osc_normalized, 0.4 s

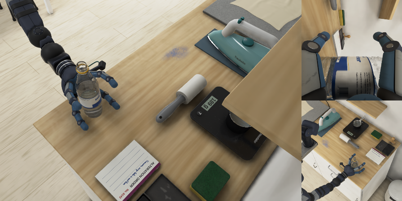R 516 -66 1011, 99 -10 0, -8 -70 71, 140, tips 0 -78 147, 77 0 147, 0 77 147, -78 0 146. Base. Camera 849 -256 1597, -34 43 -83, 73 68 5

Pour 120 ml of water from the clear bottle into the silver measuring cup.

[-0.022, 0.004, 0.000, 0.000, 0.000, 0.000, -0.86, 0.000, 0.000, 0.000, 0.000, 0.000, 0.000, 0.000, 0.000, 0.000, 0.000, 0.000, 0.000, 0.000, 0.000, 0.000]
